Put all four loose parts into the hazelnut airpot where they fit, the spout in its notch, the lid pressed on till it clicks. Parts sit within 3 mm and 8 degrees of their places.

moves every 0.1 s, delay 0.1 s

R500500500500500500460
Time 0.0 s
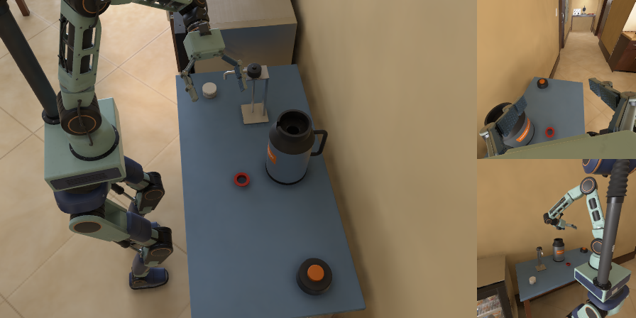C557 R484716443529545415411479458138e414636449

R500504500502502499460
R501510500504505497460
R502517499506509495460
R503523499509512493460
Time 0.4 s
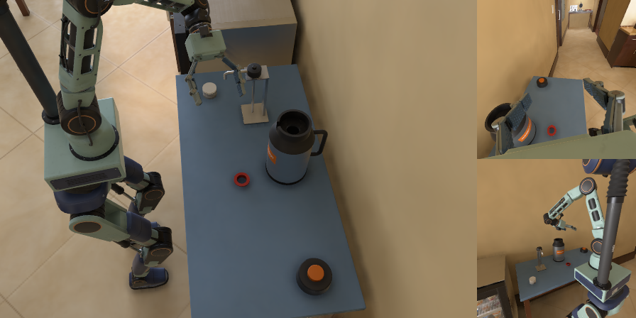C557 R485720443525548416408485464106e417637450

R503526500510513493500
R502526500510514493500
R502527500511514492500
R503527500511514492500
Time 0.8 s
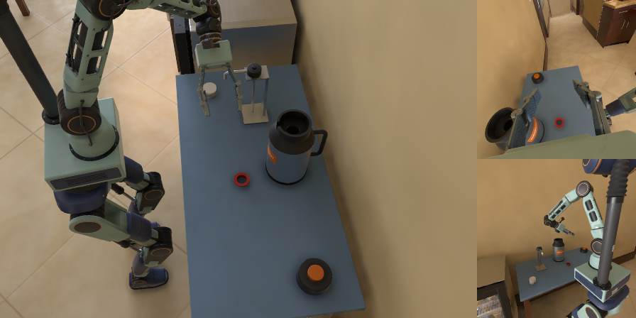C557 R486732443514558420401501483080e423640450

R503527499511514492500
R503527500511513492500
R502527500511513492500
R502526500511514492500
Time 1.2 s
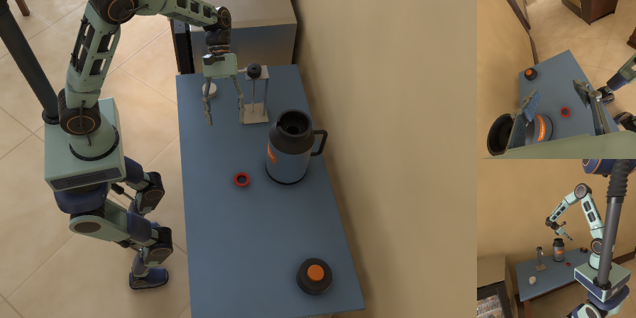C557 R487744443506569428401514505080e428642450

R503526499511514492500
R503526500510513492500
R503527500511514492500
R503526500511514492500
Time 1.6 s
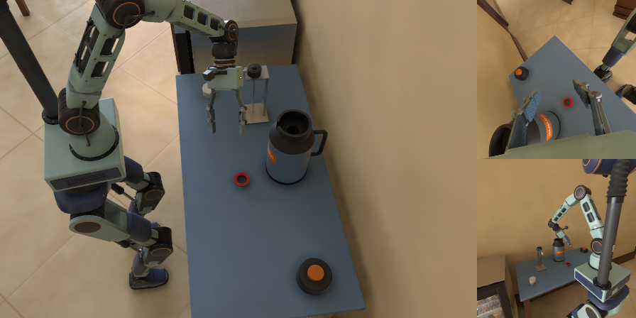C557 R488756443500579439407523530080e432644448

R503526500511513492500
R503527500511513492500
R503527500511514492500
R503526500511514492500
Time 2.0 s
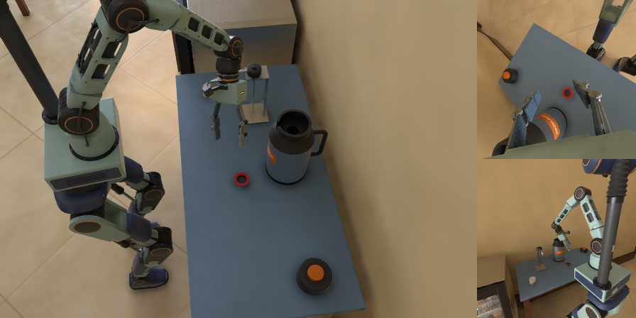C557 R490768442499588452419528552080e434645446

R503526501511513492500
R503526500511513492500
R503526500511514492500
R503526500511514492500
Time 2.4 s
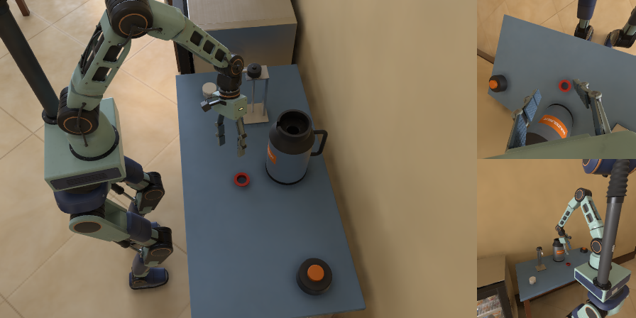C557 R491779443502594467436527572080e437647443

R503526500511514492500
R503526500510513492500
R503526500510513492500
R503525501511513492500
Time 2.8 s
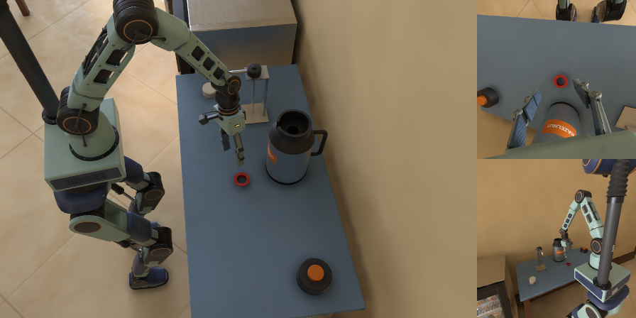C557 R493791443508598480456521587080e441649441

R503526500511514492500
R504526500511514492500
R504526500511514492500
R504525500510514492500
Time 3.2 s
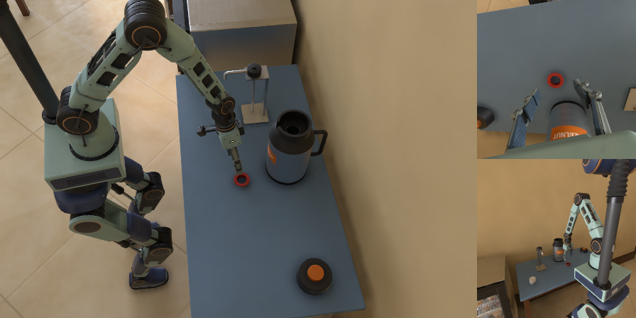C557 R494802442517598494477510597080e446654441

R503522500509512493500
R502518500507510494500
R501512500505506496500
R501506500502503498500
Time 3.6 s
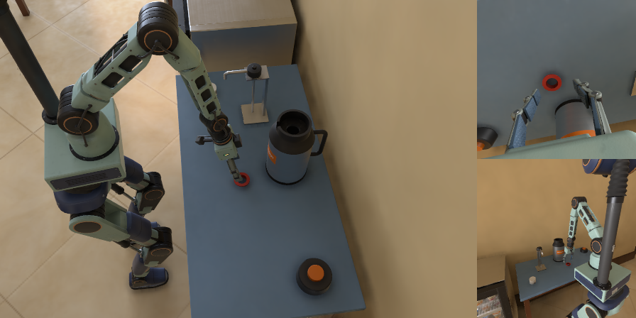C557 R495810443525597501493501600080e451659443

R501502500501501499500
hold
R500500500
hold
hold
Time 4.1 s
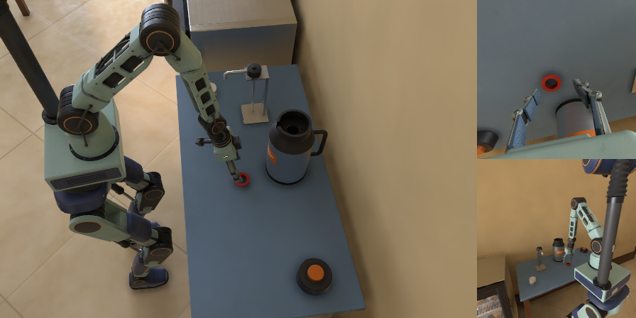C557 R496811443526597502494500600080e452659443

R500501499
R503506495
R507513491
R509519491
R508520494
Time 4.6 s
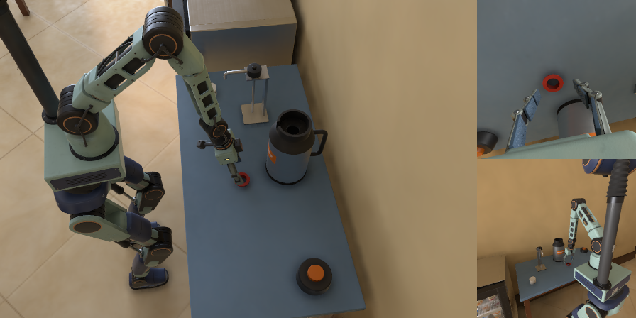C557 R498815440526597502493500600080e456664441

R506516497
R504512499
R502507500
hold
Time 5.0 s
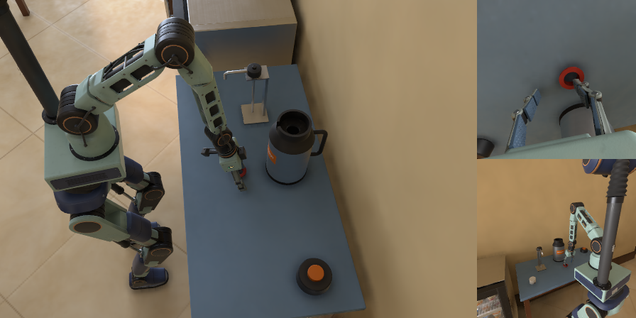C557 R500822439526597502493500600080e460669442

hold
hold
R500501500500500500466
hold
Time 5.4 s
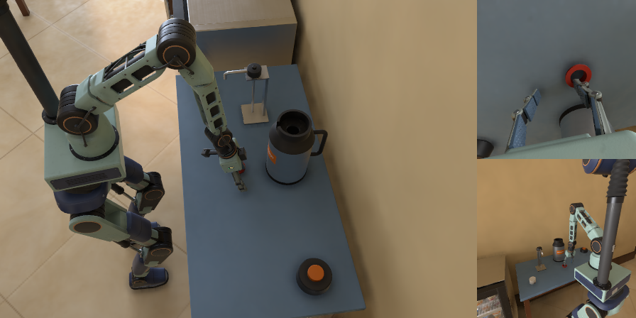C557 R500822439526597502493500600080e460669442

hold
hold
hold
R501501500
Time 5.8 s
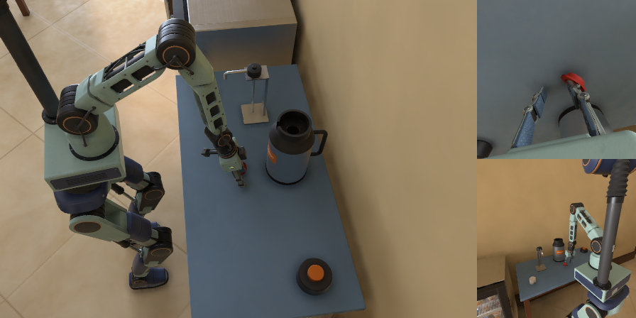C557 R500822439526597502493500600047e460669442

hold
hold
R498494501
R496487502
R494484505
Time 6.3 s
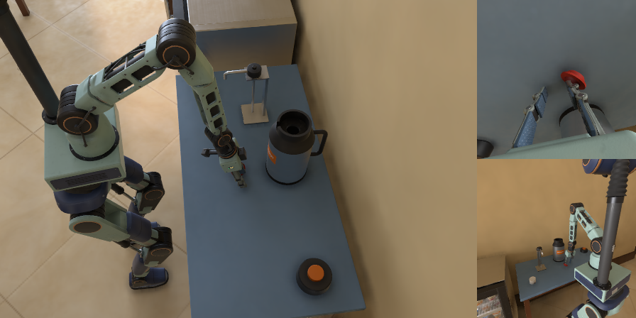C557 R499820439526597502493500600046e458666442

R493485510500500500534
R488486519
R485487526
R486491525
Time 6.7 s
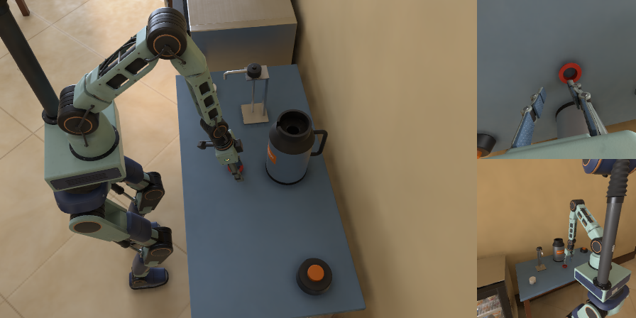C557 R495814445526597502494500600067e452661448

R491494518
R496497509
R498499504
hold
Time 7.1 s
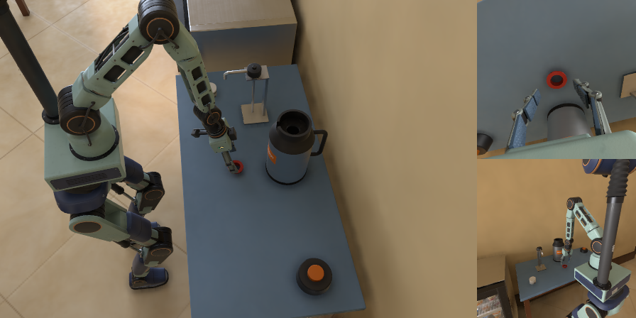C557 R492811452526596502494500600080e450659453

hold
hold
R502510501
R504519501
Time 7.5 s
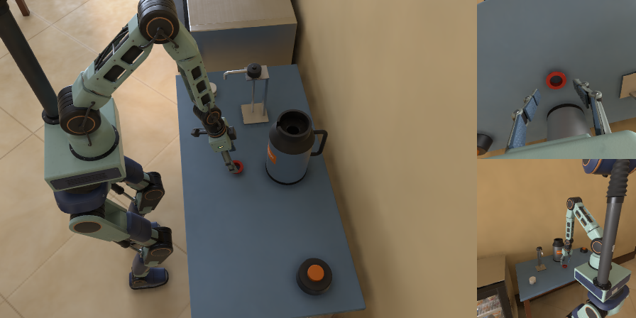C557 R492813452526597502494500600080e451660454

R506523501
R506521500e513520511
R504515500
R502507501
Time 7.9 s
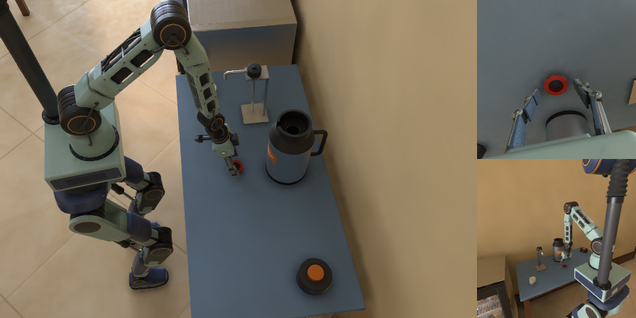C557 R494822452526597502494500600080e456668457

hold
R500500500
R500500500500500500466
hold
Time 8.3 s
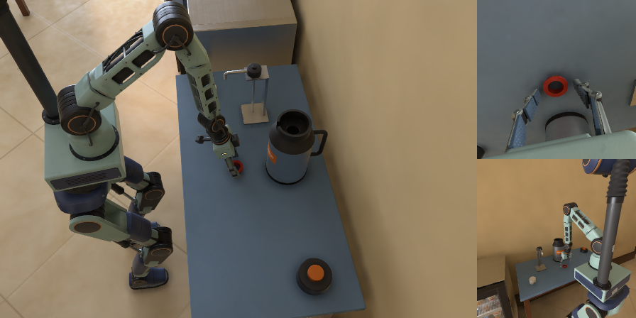C557 R494822453526597502494500600078e457669458

hold
hold
hold
hold
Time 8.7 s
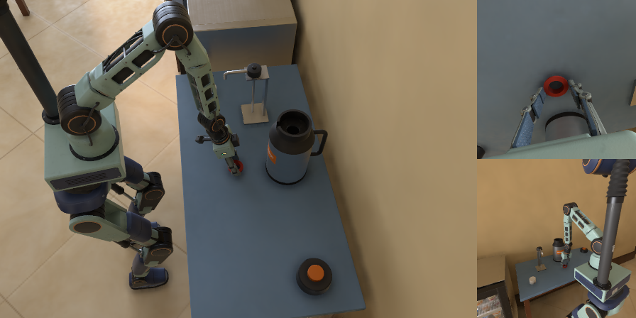C557 R494822453526597502494500600056e457669458

hold
hold
R502489500
R504476500
R507464500
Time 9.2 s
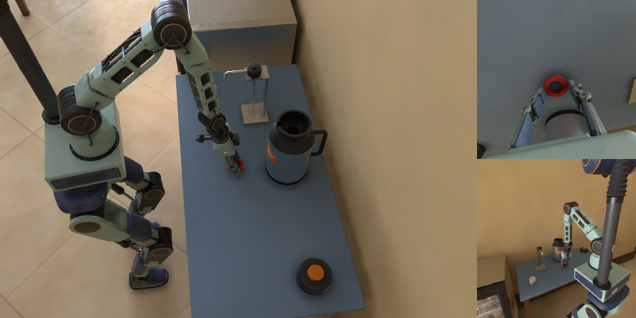C557 R495817453526596502493500600056e454664455

R512456500500499500500
R514450500
R514450499
R514450500500499501500
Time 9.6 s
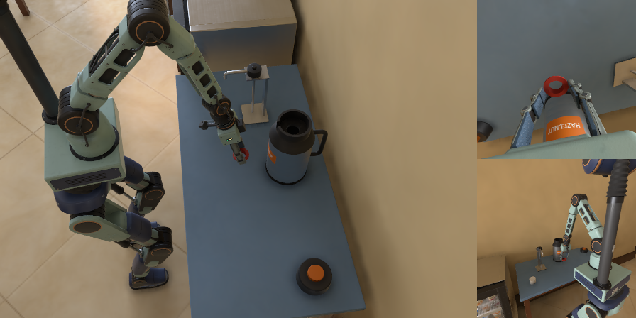C557 R500796453526596502493500600056e443651442

R514449500
R513449500500499500500
R513450501
R514449501
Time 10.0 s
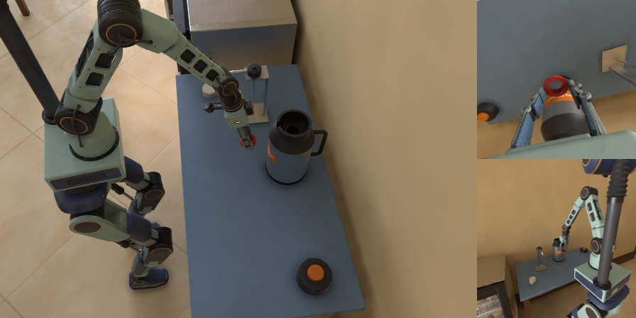C557 R506774453526596502491500600056e430642433

R515450500
R519453501500499501500
R525456501
R534464501500499500500
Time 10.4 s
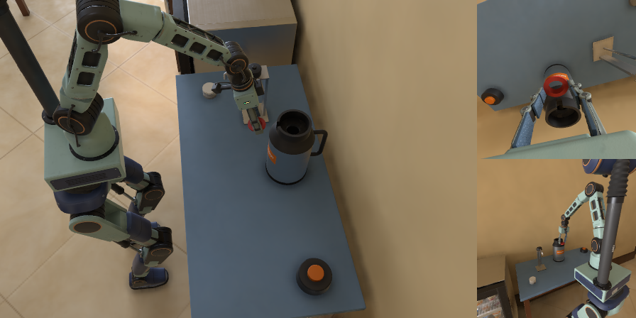C557 R515753453525597502490500600056e424639431

R541474501
R548487501
R549498501500499499500
R539505501
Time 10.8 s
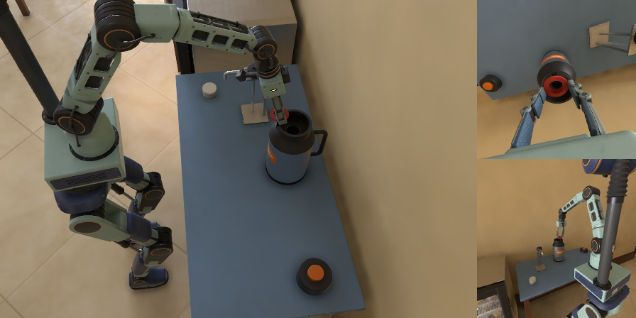C557 R534746453525597502489500599056e437646430

R527505500
R514503500e511508496
R506501500e504503496
hold
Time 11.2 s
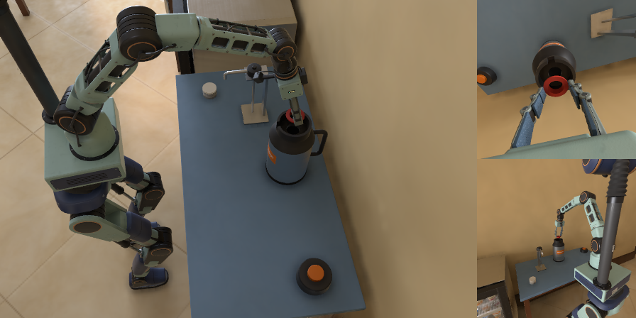C557 R541747453526597502489500599056e443651429

hold
hold
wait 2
R500509501
R500518501
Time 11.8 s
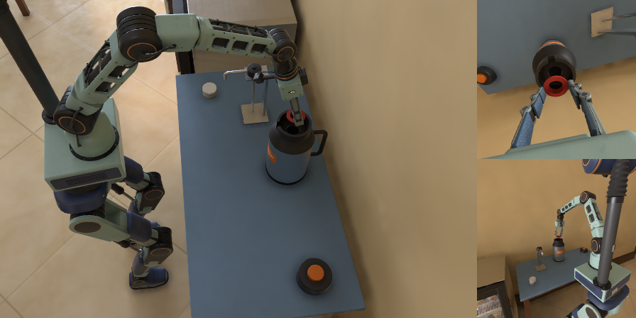C557 R542747453526596502489500599056e443651429

R501525501
R501527501
R500524500
R500517500
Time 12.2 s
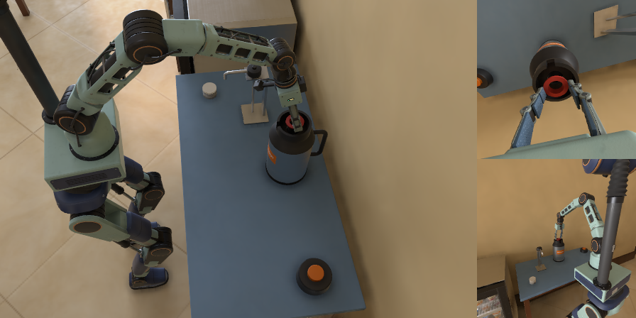C557 R542758453526597502489501599056e447654430

R499513501
R499510501
R500506500
hold
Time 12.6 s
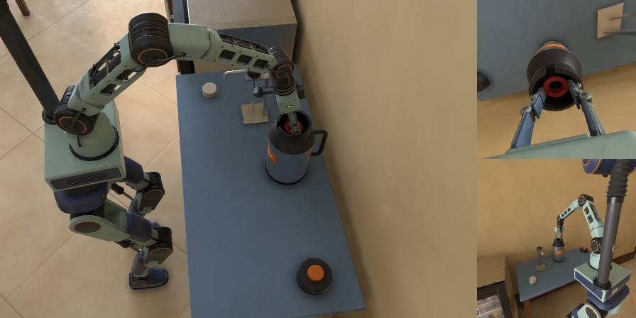C557 R542764454526597502489500599056e448656430

hold
R500500500
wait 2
R500500500500500500514
R500500500500500500503
hold
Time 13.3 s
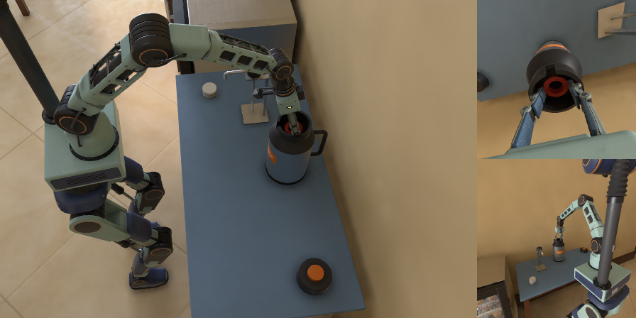C557 R542764453526597502489501599059e449656430

hold
hold
hold
R500489500
R499477502
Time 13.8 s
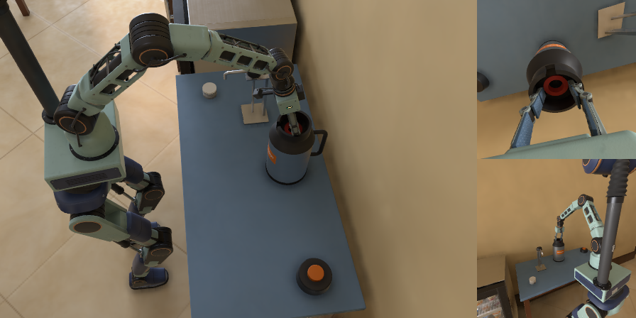C557 R542763454526597502489501599059e448655430

R493468511501498500500
R485470523501497500500
R479480534500496499500
R474489543500495499500
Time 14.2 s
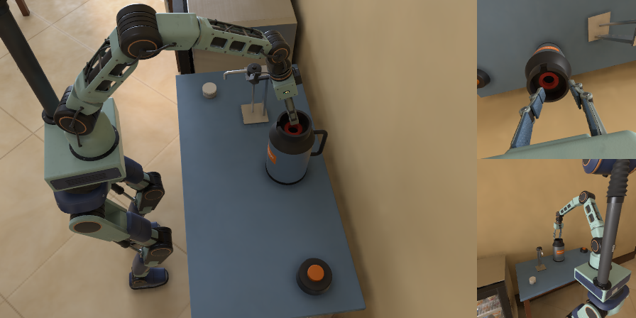C557 R536750463527596504485500599059e441649433

R472496545500494499500
R472498546500494499517
R472499546500494499500
R473498546501495499500
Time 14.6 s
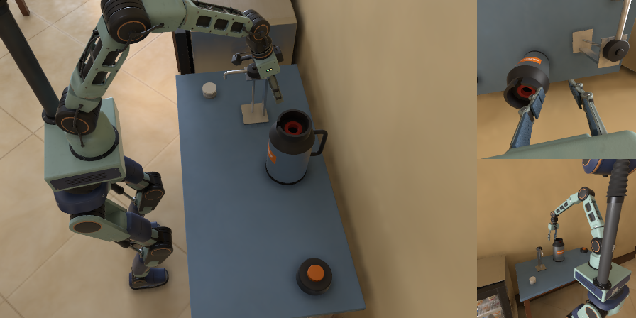C557 R524749483528596506476500597070e434645440

R472497546501495499500
R472498544501494499500e491496511
R473500545501494499500e494498512
R475503543501495499500e496500514
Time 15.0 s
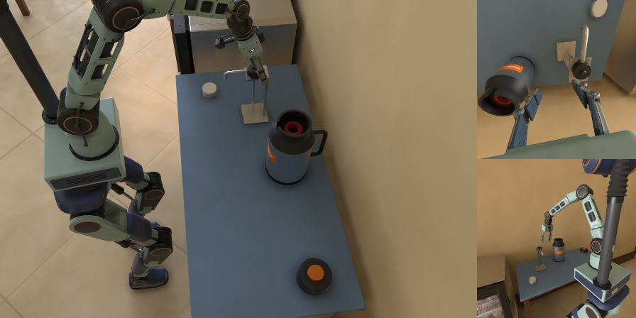C557 R512748502530595510468500595076e430643446

R480504535500496499500e498501513
R486504525500497499500
R493503514
R497502505
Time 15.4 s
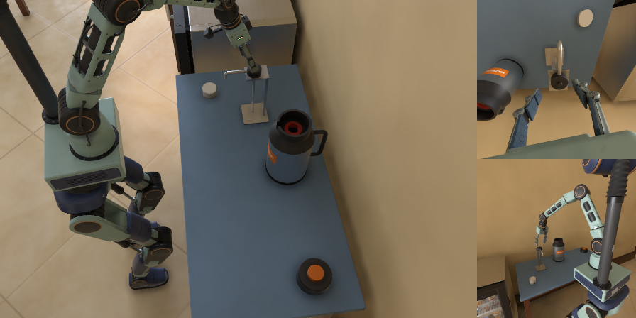C557 R506750514531595511464501593076e429643451

hold
hold
hold
R503508502
R506517504
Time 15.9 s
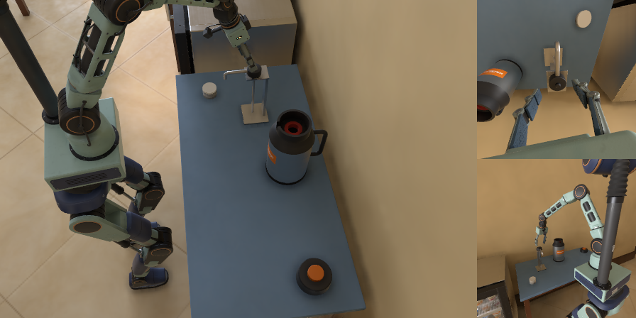C557 R506750514531594511464500593076e430644451

R509523505
R510522503
R508519503
R506516503
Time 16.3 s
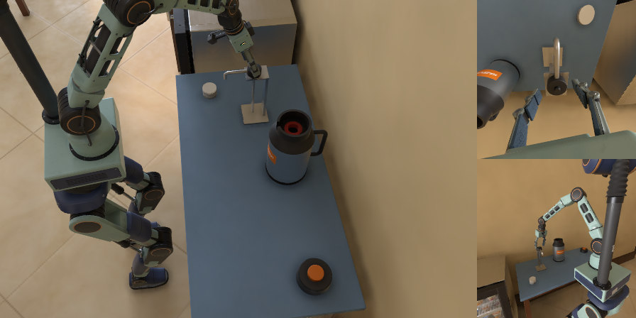C557 R510760516530595511464500593076e436648455

R504510502
hold
R500500500
R500500500500499500464
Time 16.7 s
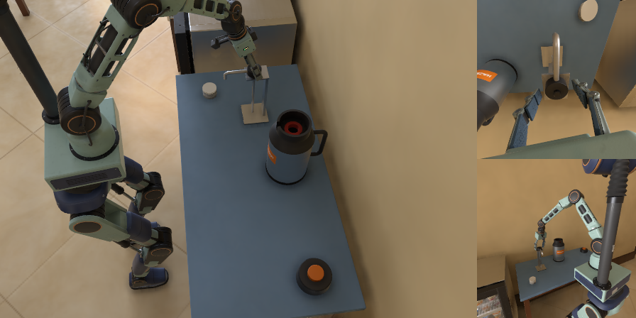C557 R511763517531595511464500593076e438650456

hold
hold
hold
hold
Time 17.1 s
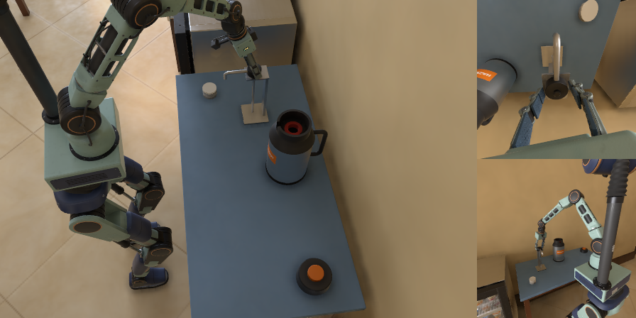C557 R511764517530595512464500593051e438650456

hold
hold
hold
R500488500
R500475500
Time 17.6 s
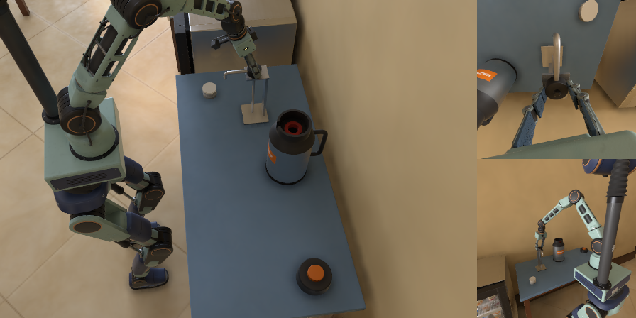C557 R511763517530595511464500593050e437649455

R500460500
R500451500
R500447500
R500447500
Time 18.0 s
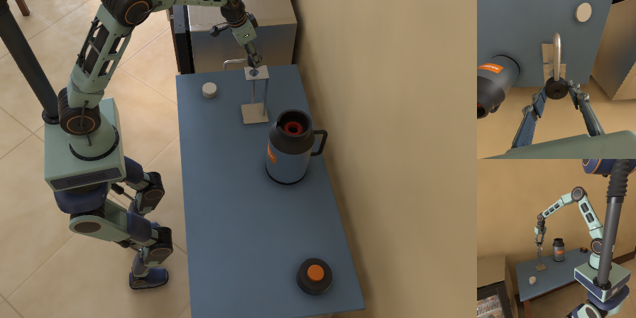C557 R511745517531595512463500593050e431644451

R500447500
R500447500
R500447500
R501448498500501500500
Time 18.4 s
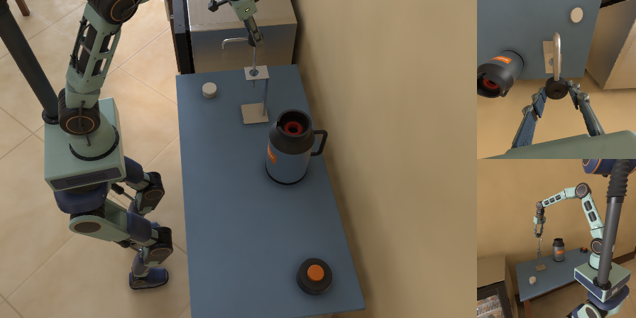C557 R511721517530595512463500593050e425641449

R506454489
R512462476
R518473464500501500500e501498485
R521482456e502499483
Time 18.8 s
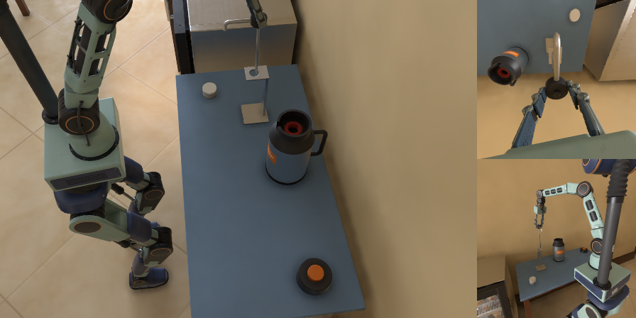C557 R514702510530595512464500593050e424640446

R523488453500501500500
R523488452500502500500
R523487454
R522488453
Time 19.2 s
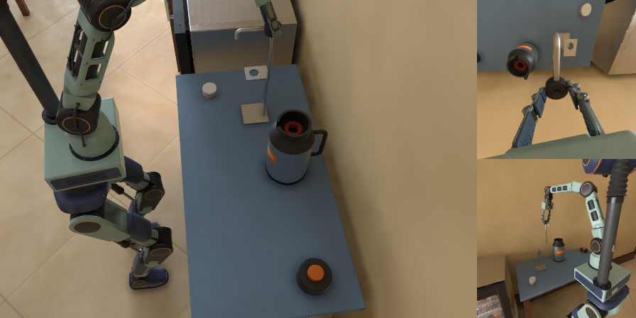C557 R524696489530595511466500594050e426640440

R523489453500501500500
R523491453
R523495453499502499500
R521500455
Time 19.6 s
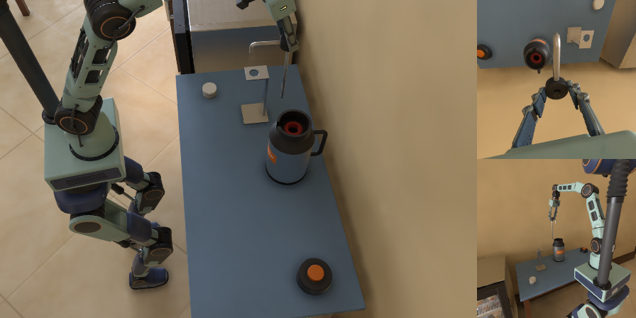C557 R534692468530595511467499594050e430642434

R517502463
R512504474500501500500
R507503485
R503501494
